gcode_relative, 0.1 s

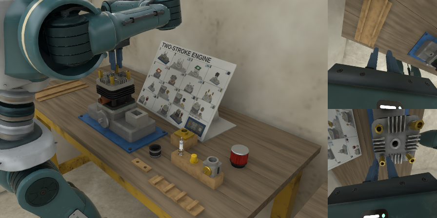R 384 106 229, 0 0 -100, -99 -15 0, 21. L 315 471 261, 1 -1 -100, 23 -97 1, 22. Base. Camera -237 -821 619, 61 65 -46, 73 -69 0

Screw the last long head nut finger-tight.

T1 G91 G1 X0.0 Y0.0 Z0.0 A0.0 B0.0 C0.4 S28.2
